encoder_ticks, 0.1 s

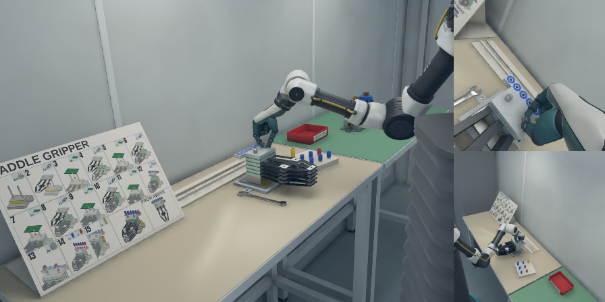R joints 16 25 97 17 -77 13, 519 -388 979, 0 0 -100, 98 -19 0, 0, tips 15 37 123, 16 58 123, 7 45 62, -10 43 56, -22 42 51. Torso joints 463. Base. Camera 383 853 1394, 20 -92 -33, -98 -19 -7
2235,2332,3150,2246,1176,2201,0,15,37,123,16,58,123,7,45,62,-10,43,56,-22,42,51,463,0,0,2048

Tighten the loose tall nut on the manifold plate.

2242,2309,3146,2185,1159,2253,0,24,78,97,24,22,101,7,45,62,-10,43,56,-22,42,51,463,0,0,2048
